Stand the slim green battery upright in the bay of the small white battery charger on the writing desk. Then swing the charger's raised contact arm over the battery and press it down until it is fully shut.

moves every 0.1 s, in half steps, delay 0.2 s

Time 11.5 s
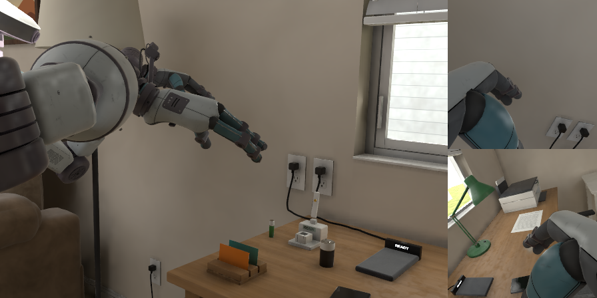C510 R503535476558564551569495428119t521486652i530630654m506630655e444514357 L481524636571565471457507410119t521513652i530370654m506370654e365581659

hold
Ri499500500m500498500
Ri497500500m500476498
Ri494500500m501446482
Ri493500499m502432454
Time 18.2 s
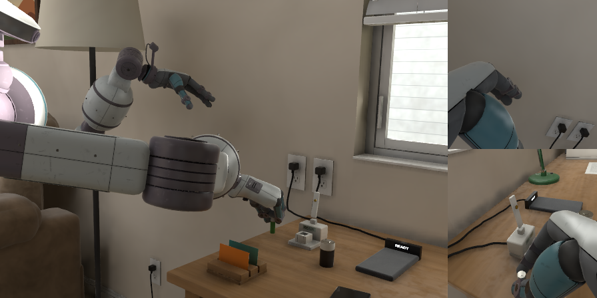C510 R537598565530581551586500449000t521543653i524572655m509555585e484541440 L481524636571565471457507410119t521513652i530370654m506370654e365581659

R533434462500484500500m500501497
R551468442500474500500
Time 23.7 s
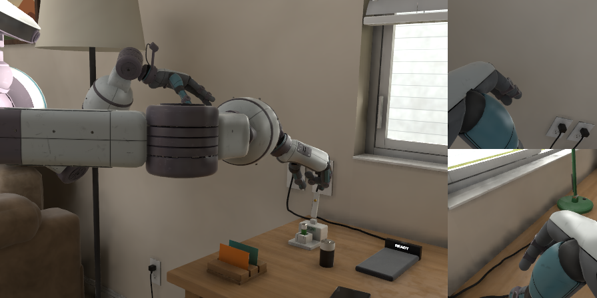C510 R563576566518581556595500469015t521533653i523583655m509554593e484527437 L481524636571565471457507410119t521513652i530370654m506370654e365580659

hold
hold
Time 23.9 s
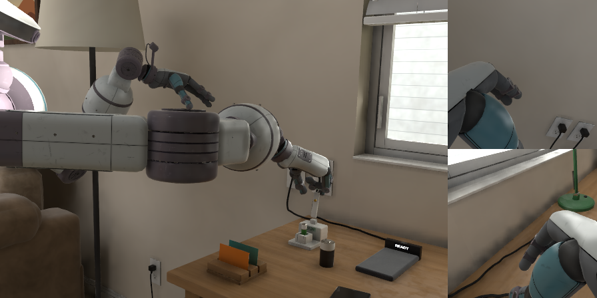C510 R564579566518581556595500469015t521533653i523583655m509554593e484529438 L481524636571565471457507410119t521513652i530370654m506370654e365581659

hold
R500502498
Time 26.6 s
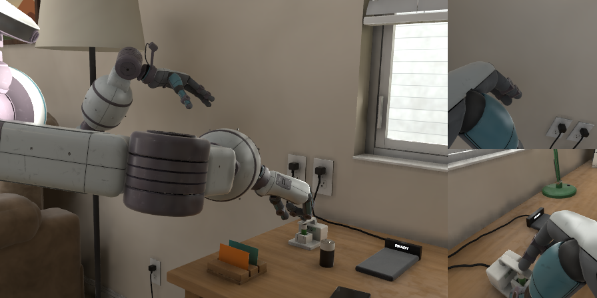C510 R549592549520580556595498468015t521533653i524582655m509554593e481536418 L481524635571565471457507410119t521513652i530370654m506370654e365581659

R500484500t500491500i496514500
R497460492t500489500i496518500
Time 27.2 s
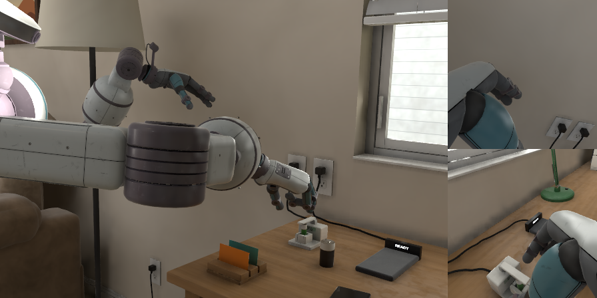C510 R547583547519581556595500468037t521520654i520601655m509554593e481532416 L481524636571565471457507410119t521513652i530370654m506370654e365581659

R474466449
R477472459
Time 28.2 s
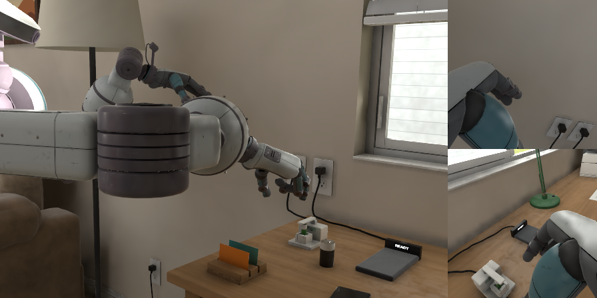C510 R539573533519581556595500468044t521514654i521603655m509554593e475525400 L481524636571565471457507410119t521513652i530370654m506370654e365581659

hold
hold
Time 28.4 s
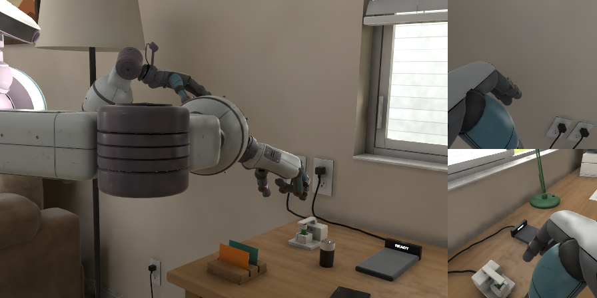C510 R539573533519581556595500468044t521514654i521603655m509554593e475525400 L481524635571565471457507410119t521513652i530370654m506370654e365581659

hold
hold
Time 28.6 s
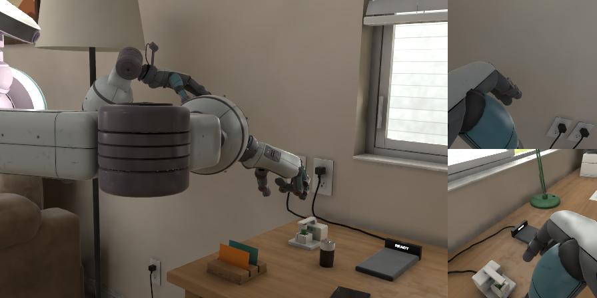C510 R539572533519581556595500469044t521514654i521603655m509554593e476524400 L481524636571565471457507410119t521513652i530370654m506370654e365581659

hold
hold
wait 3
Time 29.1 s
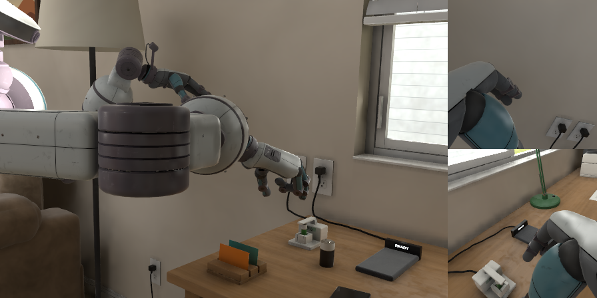C510 R539572533519581556595500469044t521514654i521603655m509554593e476524400 L481524636571565471457507410119t521513652i530370654m506370654e365581659

hold
hold
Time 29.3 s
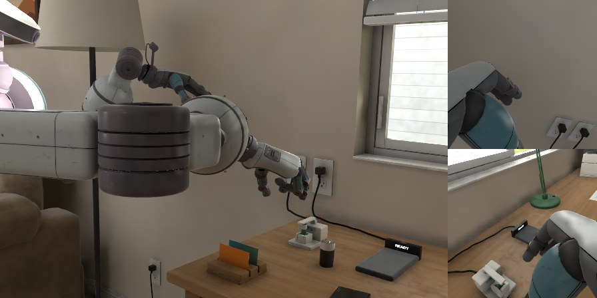C510 R539572533519581556595500469044t521514654i521603655m509554593e476524400 L481524636571565471457507410119t521513652i530370654m506370654e365581659

hold
hold
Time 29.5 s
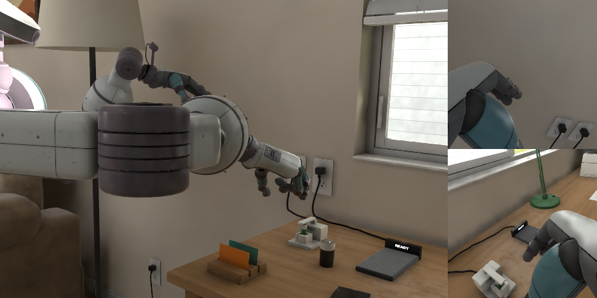C510 R539572533519581556595500469044t521514654i521603655m509554593e476524400 L481524636571565471457507410119t521513652i530370654m506370654e365581659

hold
hold
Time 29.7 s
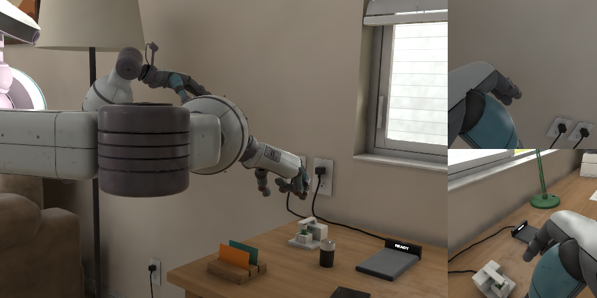C510 R539572533519581556595500469044t521514654i521603655m509554593e476524400 L481524636571565471457507410119t521513652i530370654m506370654e365581659

hold
hold
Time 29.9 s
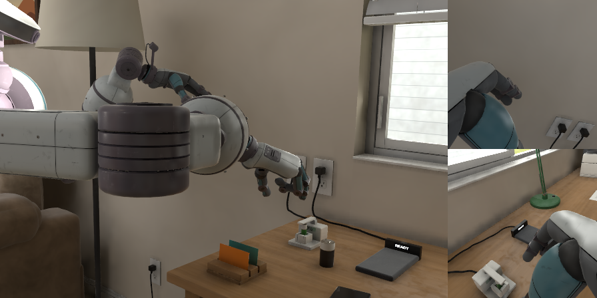C510 R539572533519581556595500469044t521514654i521603655m509554593e476524400 L481524636571565471457507410119t521513652i530370654m506370654e365581659

done
